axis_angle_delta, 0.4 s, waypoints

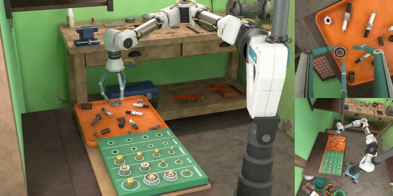R 593 -347 55, 0 0 -100, 53 85 0, 71, tips 0 -42 200, 36 21 199, -36 21 200. Base. Camera 401 1334 825, 3 -91 -41, -100 -3 -1

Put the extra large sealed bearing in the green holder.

position: -0.2 0.0 -2.7; gripper: 7.1; thumb: 0.0 0.0 0.0; index: 0.0 0.0 0.0; middle: 0.0 0.0 0.0
base: 0.0 0.0 0.0
